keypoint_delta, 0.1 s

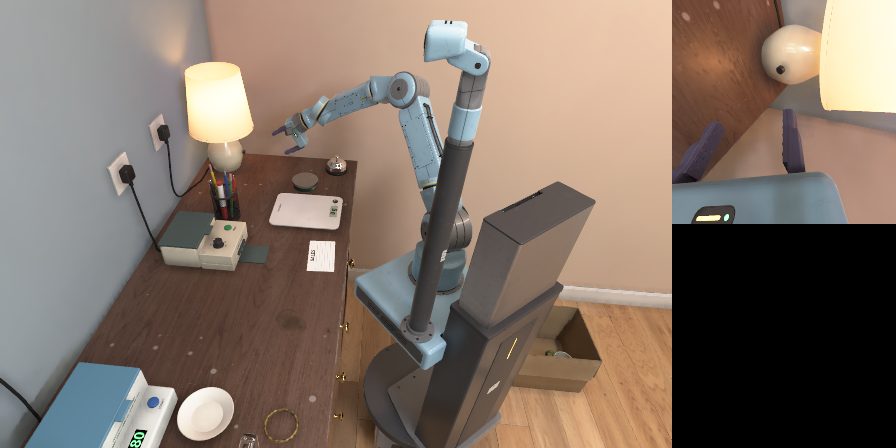R -195 706 1368, -86 50 9, -49 -87 5, 72. Base. Camera 852, 1 63 78, 100 -2 0

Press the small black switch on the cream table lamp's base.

done
